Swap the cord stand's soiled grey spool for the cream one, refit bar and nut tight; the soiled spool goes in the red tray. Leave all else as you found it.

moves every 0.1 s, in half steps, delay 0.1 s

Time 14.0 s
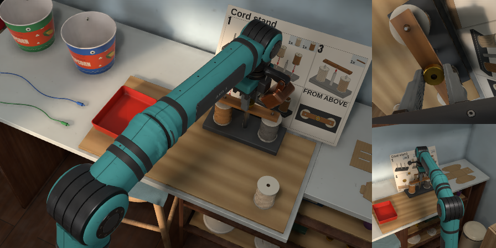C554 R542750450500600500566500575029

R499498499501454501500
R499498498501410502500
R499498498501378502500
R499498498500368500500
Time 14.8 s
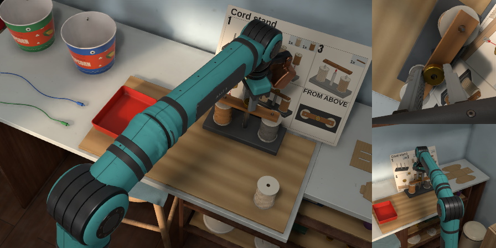C554 R542750450500600500459500591029

R499498497500364500500
R499498499500364500500
R499498498501364502500
R499496498501366502500
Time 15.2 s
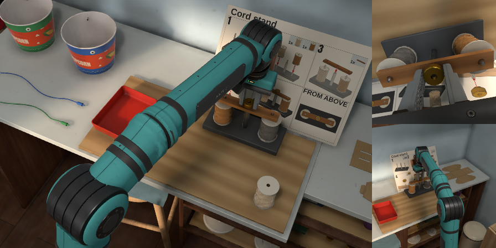C554 R542750450500600500402500522029

R500496498500366502500
R500496498500366502500
R498496498500364502500
R499496497499364502500
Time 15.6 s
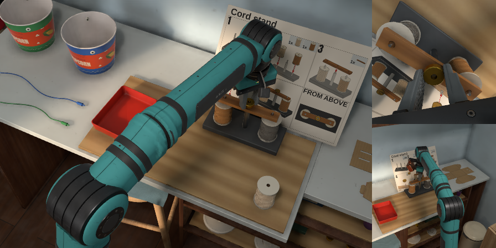C554 R542750450500600500412500453029

R499496497499364502500
R499496499499364501500
R499496498498364501500
R499496498498364501500
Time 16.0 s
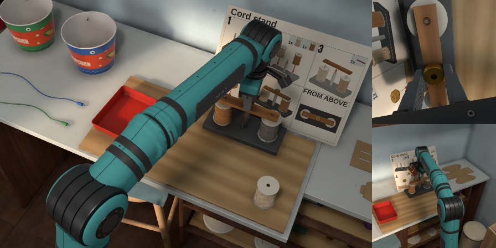C554 R542750450500600500475500403029

R500496498498366500500
R500496498498372500500
R499496498498410499500
hold
